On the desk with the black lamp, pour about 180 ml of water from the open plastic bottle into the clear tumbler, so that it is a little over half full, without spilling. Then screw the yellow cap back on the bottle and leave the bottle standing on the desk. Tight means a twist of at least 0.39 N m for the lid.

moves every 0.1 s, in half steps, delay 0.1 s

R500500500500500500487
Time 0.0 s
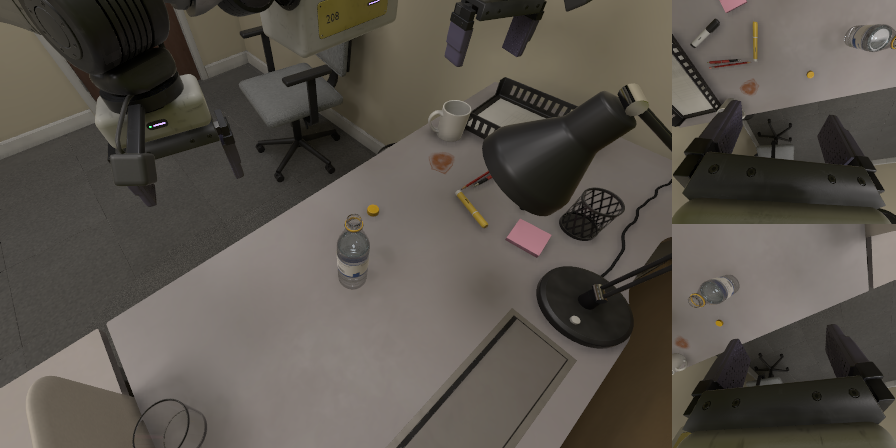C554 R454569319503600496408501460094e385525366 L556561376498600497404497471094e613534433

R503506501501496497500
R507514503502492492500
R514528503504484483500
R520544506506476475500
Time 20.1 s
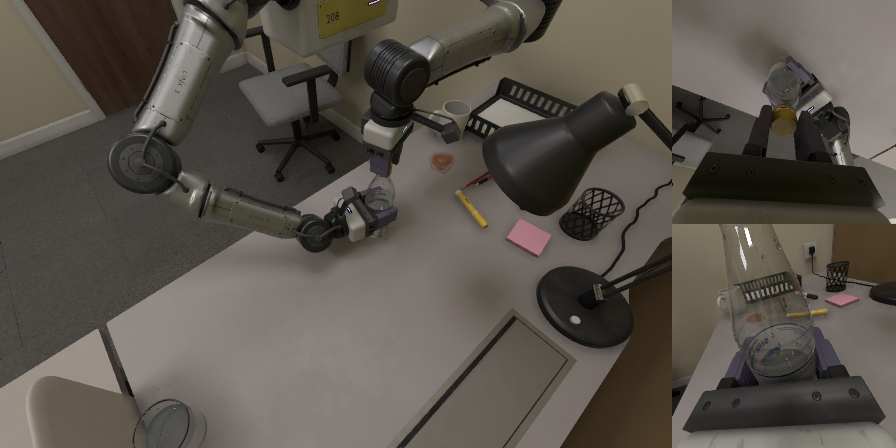C554 R526636366591500543543500409059e415592353 L520606363500600500437500422031e585556413

L498504501500612500500
L498504501500612500500
L498504501500610500500
L498504501500610500500
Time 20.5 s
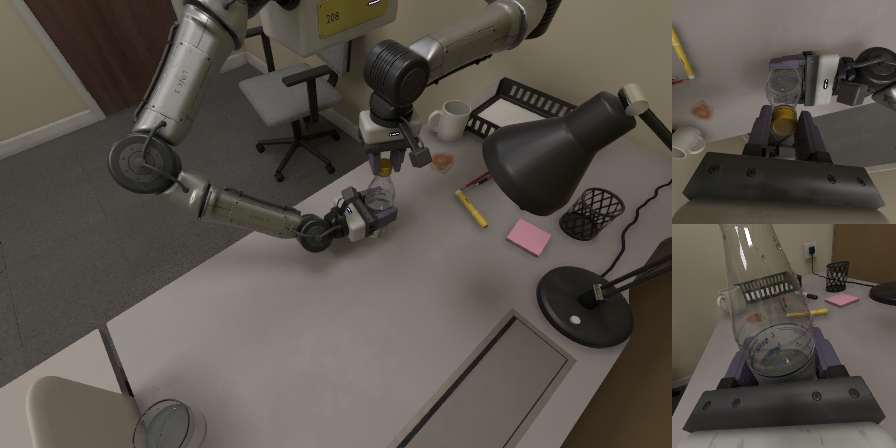C554 R526636366591500543543500409059e415592353 L520606363500600500400500492031e585554413

L498504501500612500500
L498504501500612500500
L499504503500610500500
L499504503500610500500
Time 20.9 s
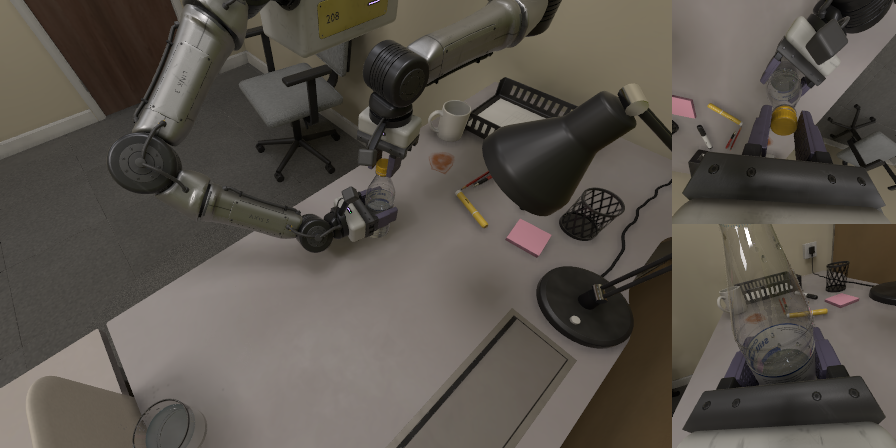C554 R526636366591500543543500409058e415592353 L520606363500600500426500567031e584553413

L501504502500610500500
L501502502500610500500
L501502502500610500500
L501504502500612500500
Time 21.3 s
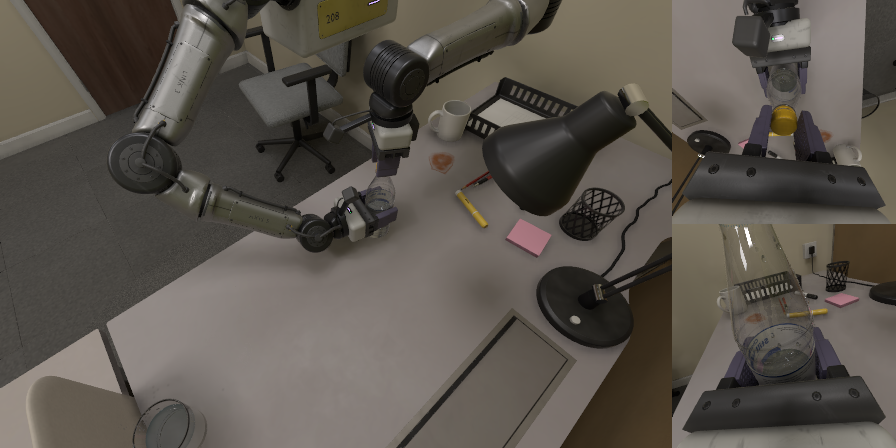C554 R526636366591500543543500409059e415592353 L520606363500600500497500600031e585552413

L500502500500612500500
L500502500500610500500
L501502502500610500500
L501502502500610500500
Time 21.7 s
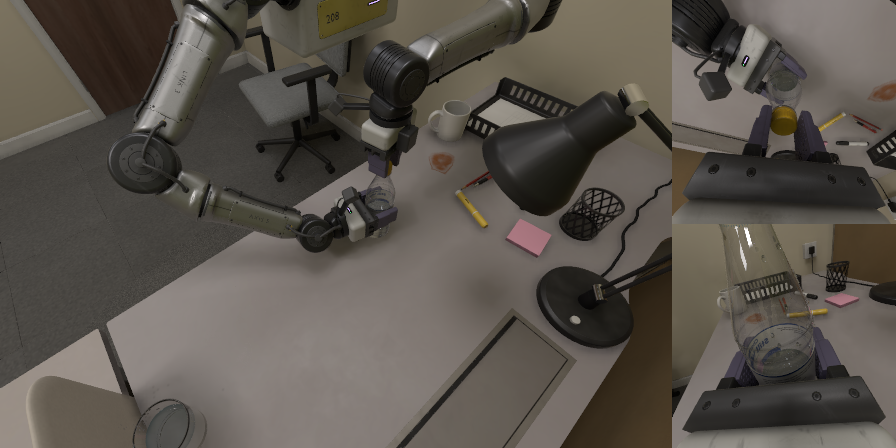C554 R526636366591500542542500409059e415592353 L520607363500600500570500571031e585552413

L500502500500612500500
L500502500500614500500
R498500501500498500504 L500504500500614500500
Re506494491 L500504500500612500500
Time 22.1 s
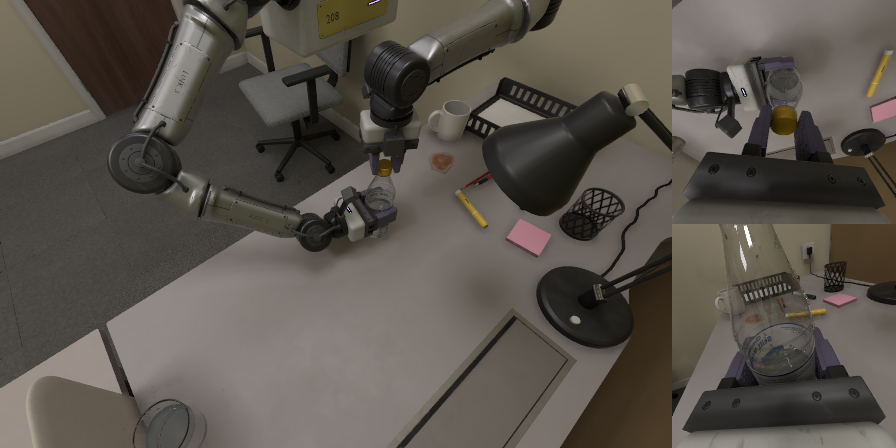C554 R526636366591500541541500409058e414593354 L520607363500600500600500500032e585551413

L501502502500594500500
L501502502499574498500
L500502500500544500500
hold
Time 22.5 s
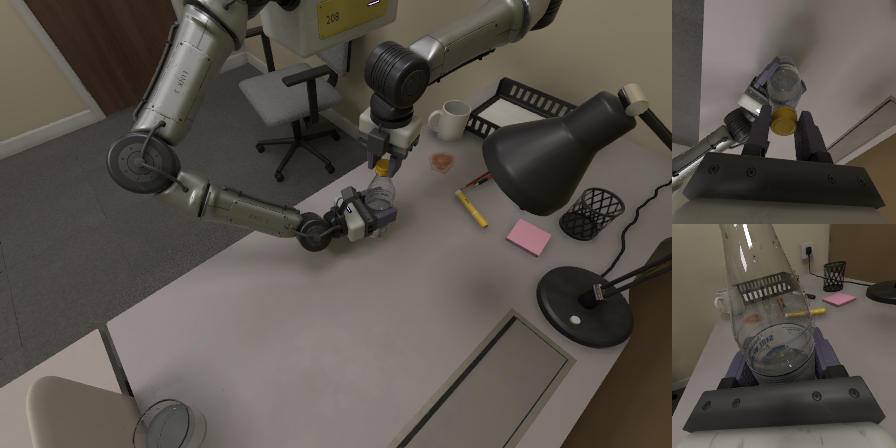C554 R526636366592500540540500408058e415592353 L521607363500600500579500439032e585551413

hold
hold
hold
hold
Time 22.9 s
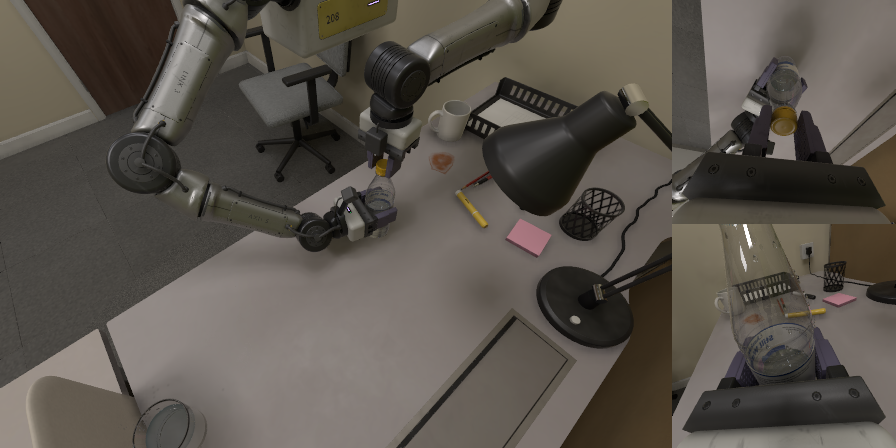C554 R526636366591500541541500409058e415592353 L520607363500600500575500434031e585551413

L501502502499504498514
L501502502499500498500
L500502500500482500500
R498500501500496500500 L500502500502460499500
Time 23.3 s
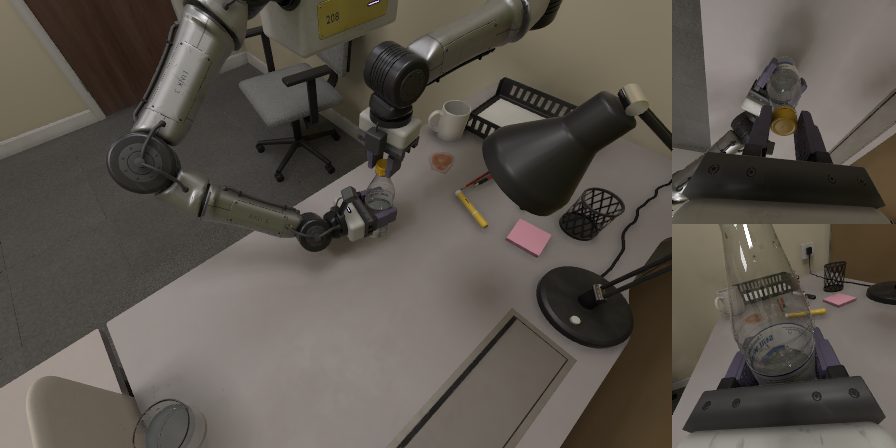C554 R526636366591500541541500409058e415592353 L520607363500600500575500434031e585551413

L502502499502434499500
R500500500500502500504 L500502500499416498500
R502500499 L502502499499406498500
L500500500500404500500
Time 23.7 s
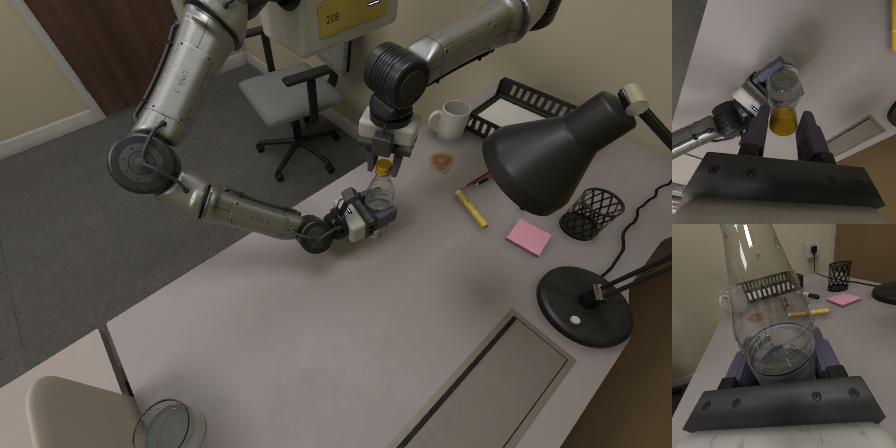C554 R525636366590500543543500410057e415592352 L520607363500600500596500471040e584551413

L500500500500404500500
L500500500500406500500
L498500501500408500500
L500500500500406500500
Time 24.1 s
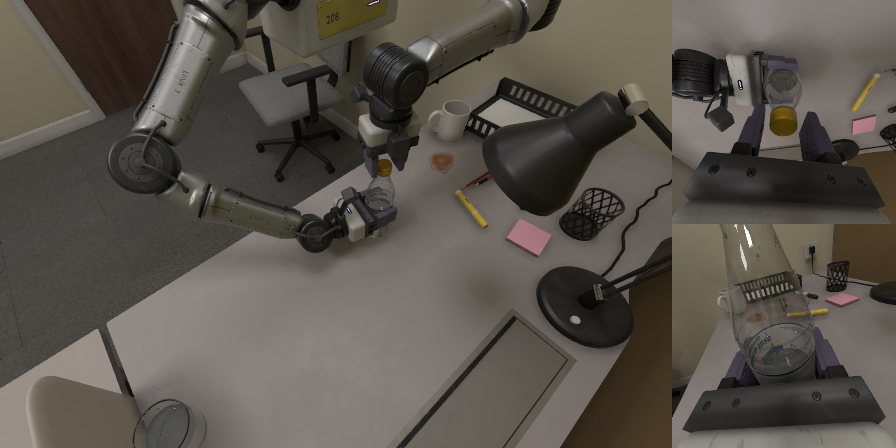C554 R525636366590500543543500410057e415592352 L520607363501600500592499539045e584551413

L499500498500406500500
L499500498500410500500
L500500500500424500500
L500500500500442500500
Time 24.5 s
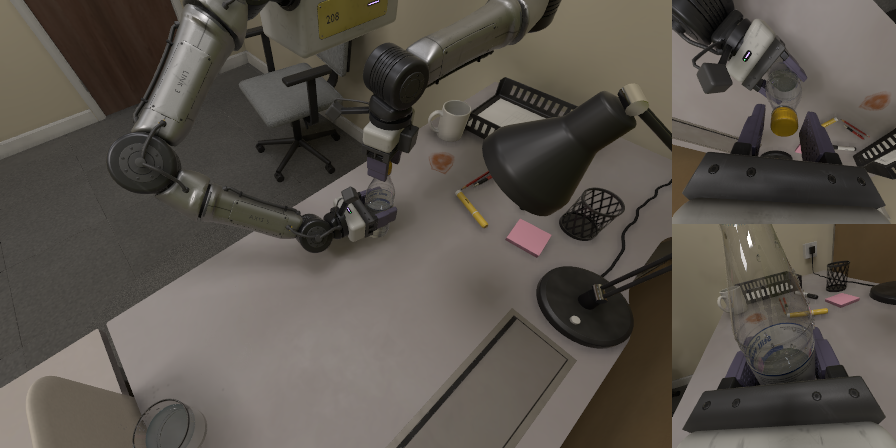C554 R525636366590500543543500410057e415592352 L520607363500600501547499588045e584552413

L500500500498468501500
hold
hold
L500498500500502500460
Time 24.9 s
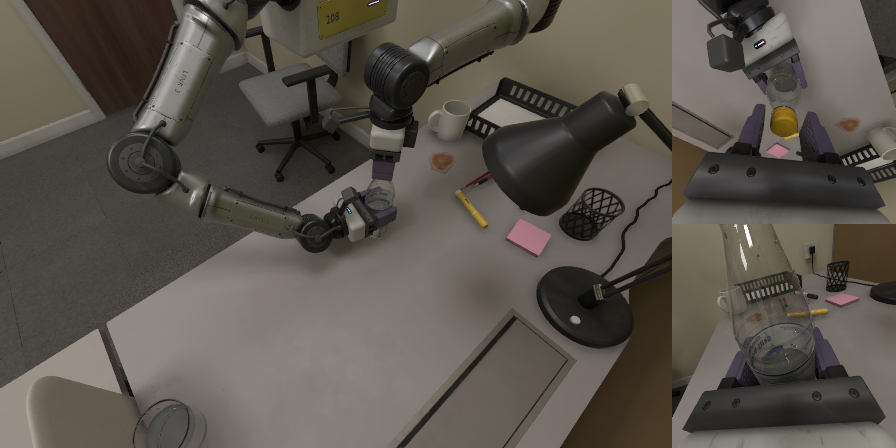C554 R525636366590500543543500410057e415592352 L520607363500600500521500598045e585552413

L500498500500500500460
L500500500500500500460
hold
L500500500500500500462
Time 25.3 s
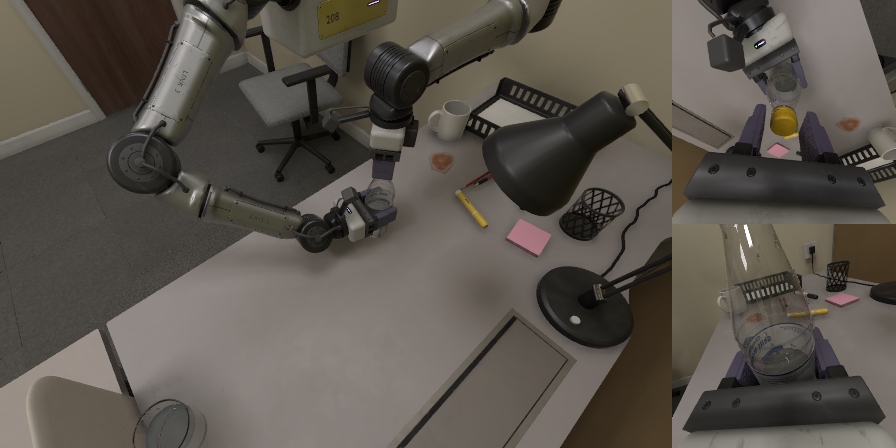C554 R525636366590500543543500410057e415592352 L520607363500600500521500598039e585552413

hold
hold
hold
hold
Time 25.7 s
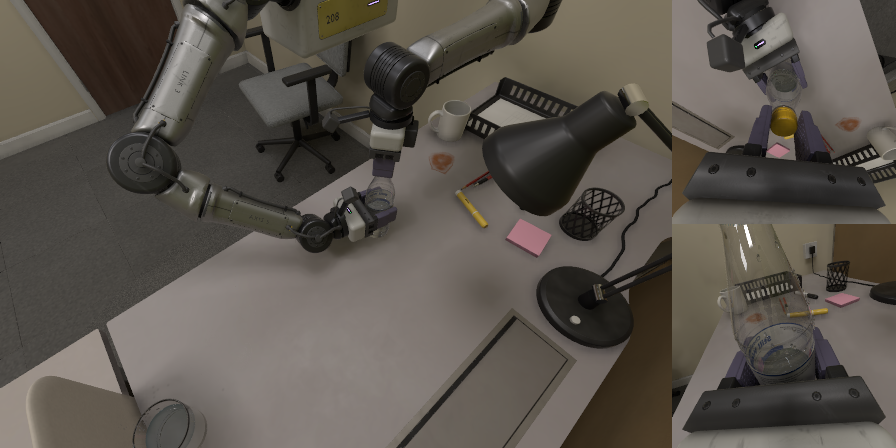C554 R525636366590500543543500410057e415592352 L520607363500600500521500598031e585552413

hold
L500500500500522500500
L500500500500546500500
L500500500500570500500
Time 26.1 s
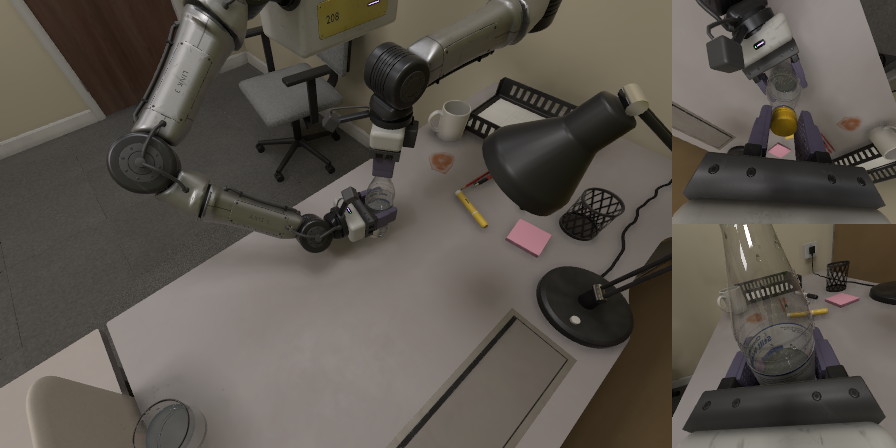C554 R526636366591500542542500409057e415592353 L520607363500600500526500597031e585552413

L500500500500588500500
L500502500500596500500
L500502500500598500500
L498502501500598500500
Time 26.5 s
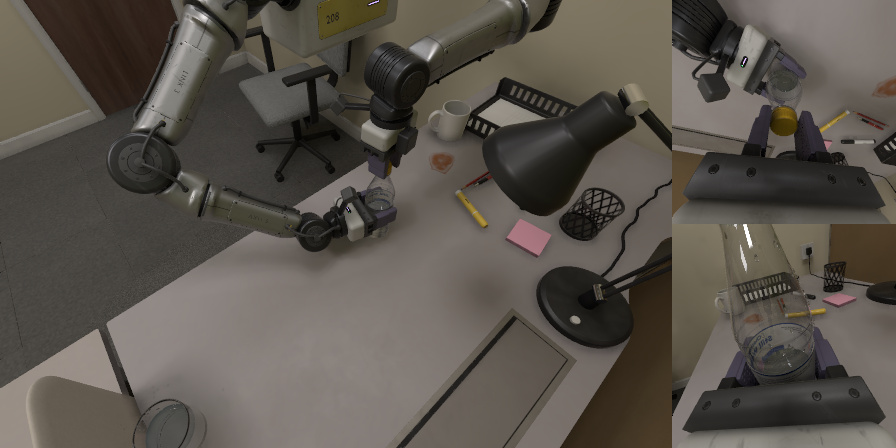C554 R525636366591499541541500409057e415592353 L520607363500600500573500568031e585552413

L501502502500600500500
L500502500497598499500
L500502500498598501500
L500502500500600500500
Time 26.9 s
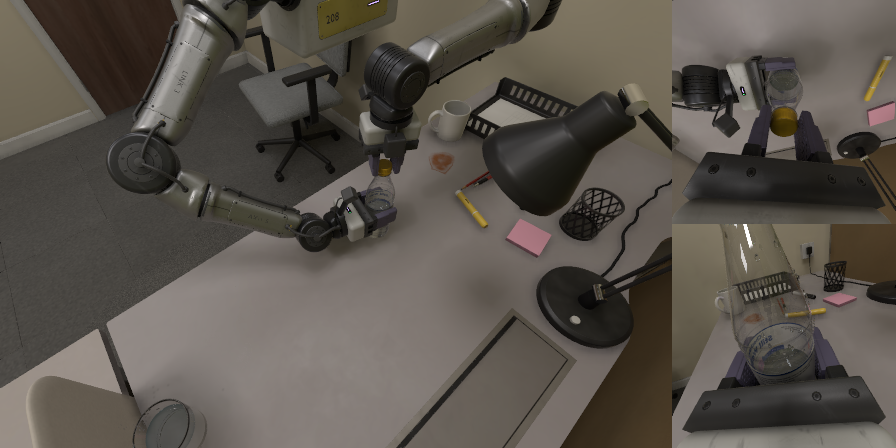C554 R526636365591500540540500409057e415592353 L520607363500600500600500507032e585551413

L501502502500596500500
L501502502500580500500
L500502500500562500500
L500502500500538500500
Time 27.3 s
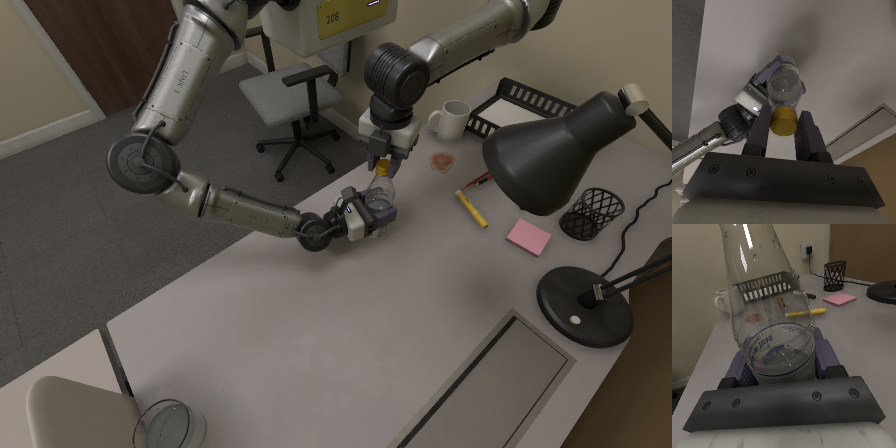C554 R526636366591500541541500409058e415592353 L520607363499600500584500446032e585551413

hold
hold
hold
R498500501499496498521 L501502502500504500518
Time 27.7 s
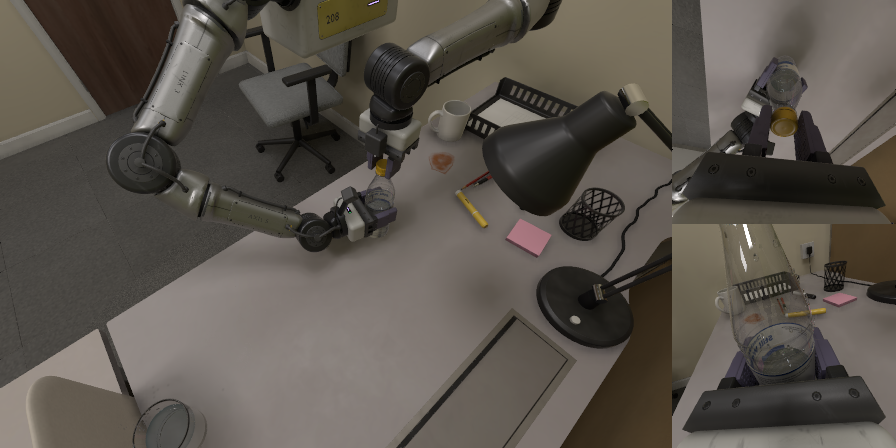C554 R526636366591500541541500409057e415592353 L520607363499600500575500434031e585551413

hold
hold
hold
hold
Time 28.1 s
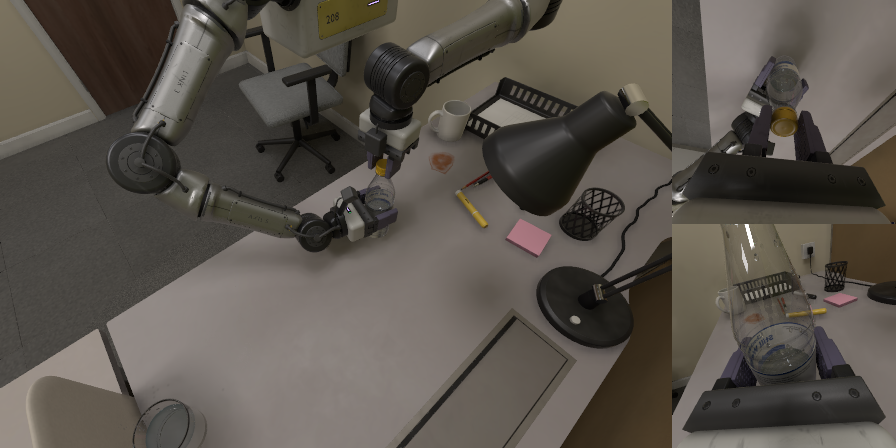C554 R525636366591500542542500409070e415592353 L520607363500600500574500433033e585551413

hold
hold
hold
R494500499500500500516 L500492500500500500522
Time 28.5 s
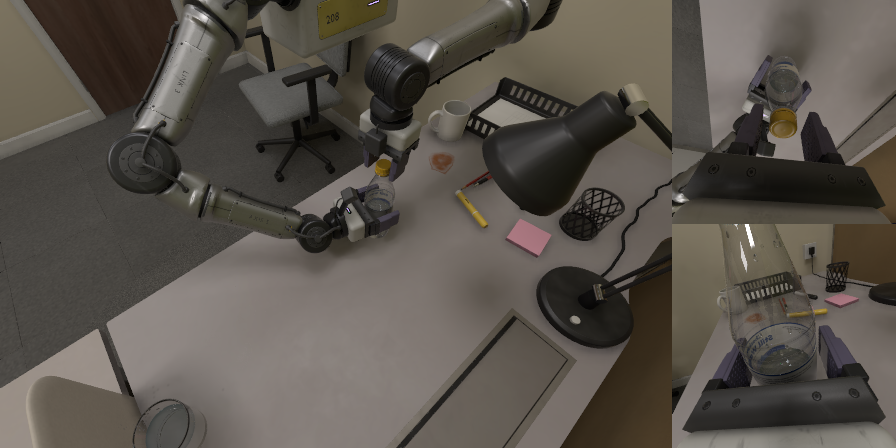C554 R525636366591499542542499409078e415592353 L520608363499600500574500433049e585551413

R484500493500498500500 L498478501497500499500
R467498485499498503500 L501462509491500501500
R449496475499498503500 L504448518483500503500
R434492470497498507500 L508446528475500506500
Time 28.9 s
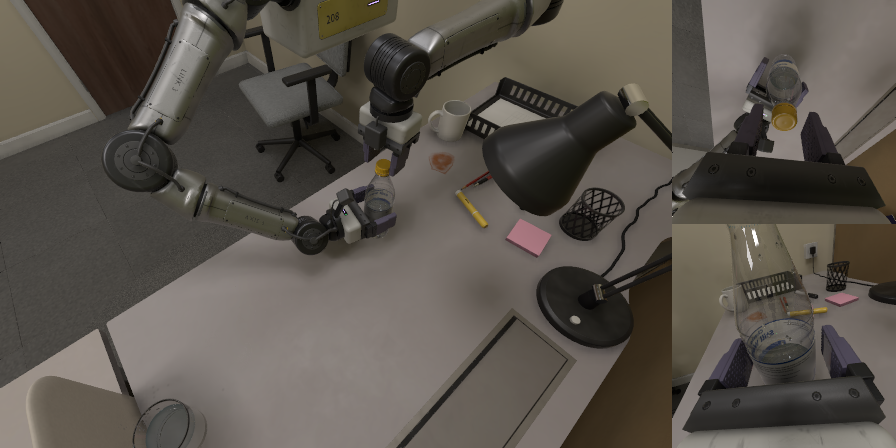C554 R522636364590500543543499410089e413590353 L520603364499600497574498433049e586548414

R425486467495500510500 L506458536471500506500
R431478468493500516500 L504472537468500506500
R444472474491500520500 L505480535470500505500
R462474481491500520500 L506488529475500506500
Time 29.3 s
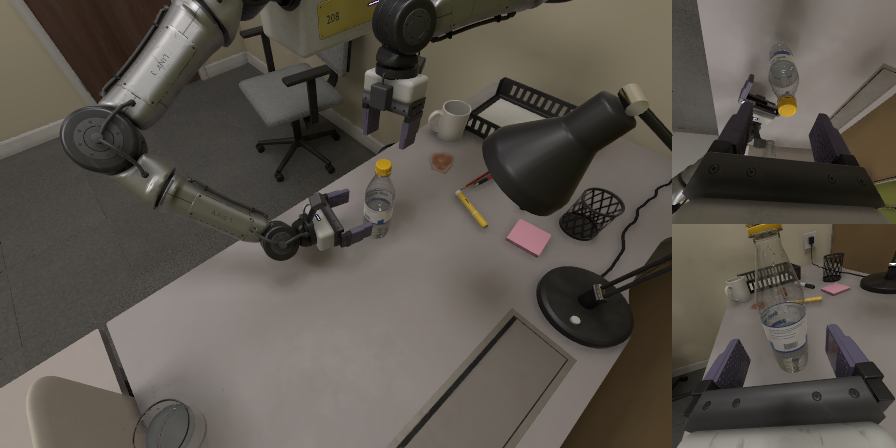C554 R507633357590509543544500410094e403579353 L522594371495597476574487434071e596542419

R479480489494500513500 L507492522484500505500
R491490496497500507500 L503496512490500504500
R497496499 L500498504
hold
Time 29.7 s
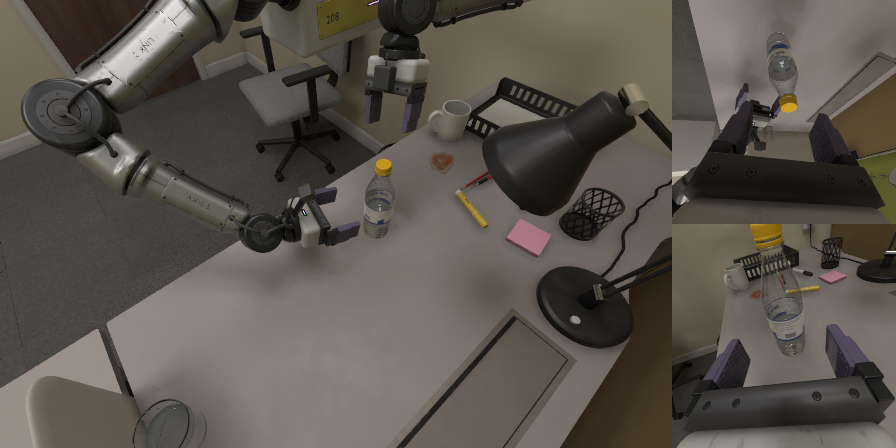C554 R502629355588520543544500410094e398570354 L523592376492593463575481436071e602542423

hold
R500500500
hold
hold
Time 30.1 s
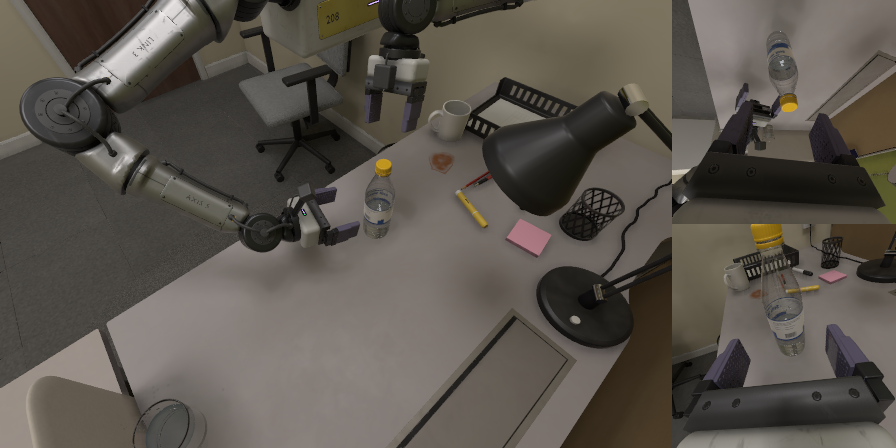C554 R502629355588520543544500410094e398570354 L523592376492593463575481436071e602542423

hold
hold
hold
hold
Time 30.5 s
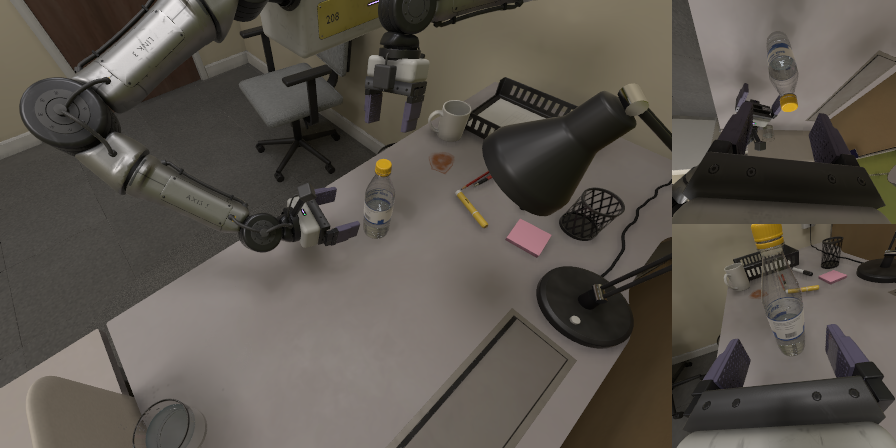C554 R501629355588520543544500410094e398570354 L523592376492593463575481436071e602542423

hold
hold
hold
hold
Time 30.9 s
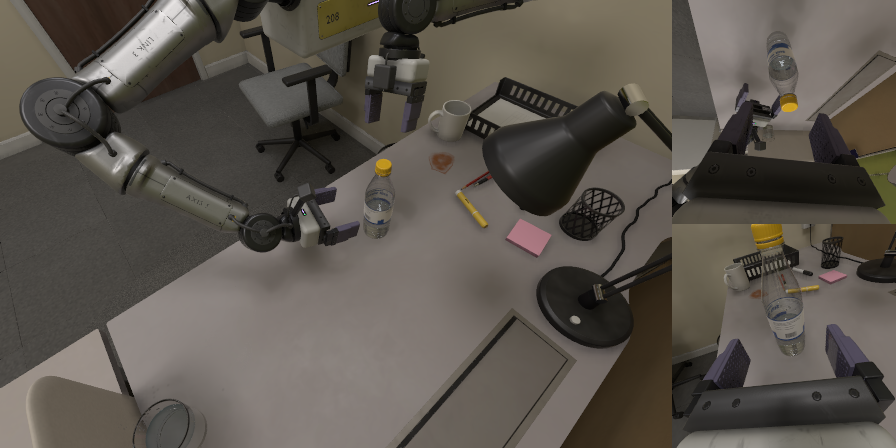C554 R501629355588520543544500410094e398570354 L523592376492593463575481436071e602542423

hold
hold
hold
hold
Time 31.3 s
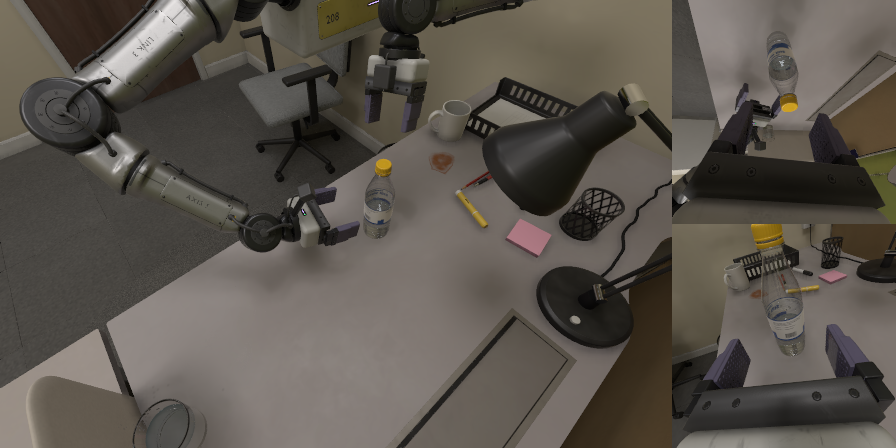C554 R501629355588520543544500410094e398570354 L523592376492593463575481436071e602542423

done
